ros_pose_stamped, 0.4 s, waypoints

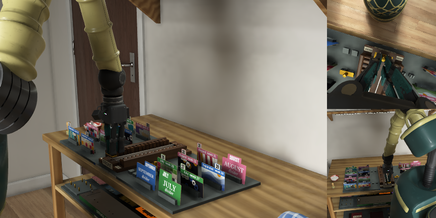R 576 -90 73, 0 0 -100, 36 93 0, 11. Camera -485 -1029 541, 80 56 -24, 57 -82 -2
pose: {position: {x: 0.5758, y: -0.0904, z: 0.0729}, orientation: {x: -0.181, y: -0.983, z: 0.001, w: 0.001}}
gripper: {position: 0.0107}

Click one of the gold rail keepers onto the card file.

pose: {position: {x: 0.5765, y: -0.0881, z: 0.0682}, orientation: {x: -0.181, y: -0.983, z: -0.002, w: 0.000}}
gripper: {position: 0.0060}
